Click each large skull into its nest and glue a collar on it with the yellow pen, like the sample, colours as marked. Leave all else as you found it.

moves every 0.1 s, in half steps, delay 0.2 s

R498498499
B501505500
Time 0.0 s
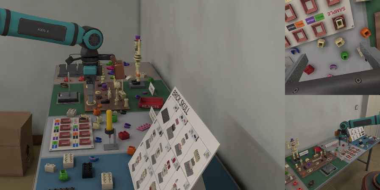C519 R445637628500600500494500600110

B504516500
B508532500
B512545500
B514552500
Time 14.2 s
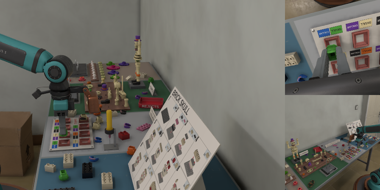C519 R424655580500600500485500599016

R499540502
R497536501
R498532499
R498530499
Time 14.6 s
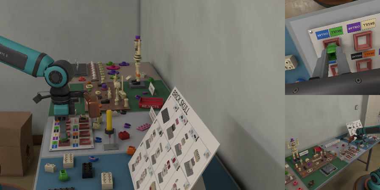C519 R424661580500600500485500599016

R498528499
R498528499
R498530499
R498528499
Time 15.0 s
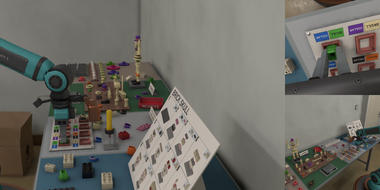C519 R424663580500600500485500599016

R498522499
R498512499
R498504499
R498496499
R498494499
hold
hold
R498494499500500500513
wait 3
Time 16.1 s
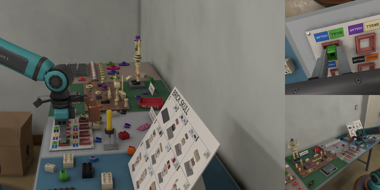C519 R424663580500600500485500599029

R500494500
R498478499
R499458496500502500500
R502434473500514500500
R507420445500528500500
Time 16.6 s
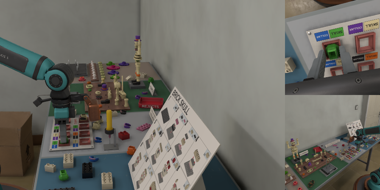C519 R424661580500600500485500599029

R512416420500550500500
R513422404500568500500
R515438392500580500500
R517456384498584499500
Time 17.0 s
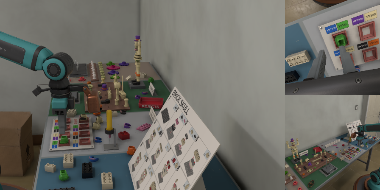C519 R426648570500600500504500600029

R519478378497586501500
R518496376497586501500
R518518376497584501500
R517534380498584499500
